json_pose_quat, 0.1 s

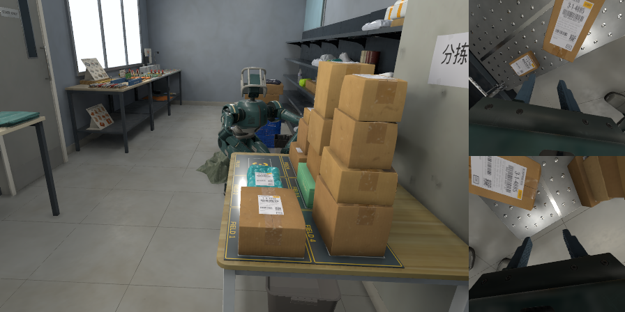R 426 -189 329, 7 -6 -100, 66 -75 9, 62. L 460 81 364, 14 7 -99, -95 -29 -15, 44. Base. Camera 2155 -1315 1307, -83 45 -34, 47 88 3
{"right": {"position": [0.426, -0.189, 0.329], "rotation": [0.038, 0.934, 0.355, 0.022], "gripper": 0.062}, "left": {"position": [0.460, 0.081, 0.364], "rotation": [0.070, -0.801, 0.593, -0.034], "gripper": 0.044}, "base": [0.000, 0.000, 0.000]}

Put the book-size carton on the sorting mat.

{"right": {"position": [0.428, -0.169, 0.306], "rotation": [0.021, 0.906, 0.422, 0.001]}, "left": {"position": [0.460, 0.083, 0.322], "rotation": [0.076, -0.790, 0.607, -0.037]}}
